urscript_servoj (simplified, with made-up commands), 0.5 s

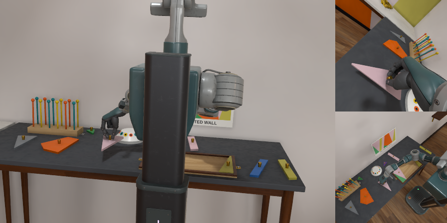R joints 70 -8 -85 78 69 -55 1, 424 324 87, 0 1 -100, 11 99 1, 7, tips 14 37 126, 21 58 124, 4 58 123, -9 33 67, -20 34 61. Torso joints 662. Base. Camera -1041 -143 569, 96 14 -23, 15 -99 4
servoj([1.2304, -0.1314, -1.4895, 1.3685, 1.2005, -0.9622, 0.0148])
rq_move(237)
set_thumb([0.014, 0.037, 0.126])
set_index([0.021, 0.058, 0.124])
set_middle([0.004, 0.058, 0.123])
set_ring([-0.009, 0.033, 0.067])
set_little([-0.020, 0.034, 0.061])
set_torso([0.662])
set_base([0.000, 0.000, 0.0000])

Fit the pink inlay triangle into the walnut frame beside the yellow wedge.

servoj([1.2461, -0.1188, -1.4965, 1.3846, 1.2156, -0.9599, 0.0225])
rq_move(255)
set_thumb([0.014, 0.048, 0.122])
set_index([0.021, 0.053, 0.122])
set_middle([0.004, 0.054, 0.121])
set_ring([-0.009, 0.032, 0.068])
set_little([-0.019, 0.034, 0.060])
set_base([0.000, 0.000, -0.0001])
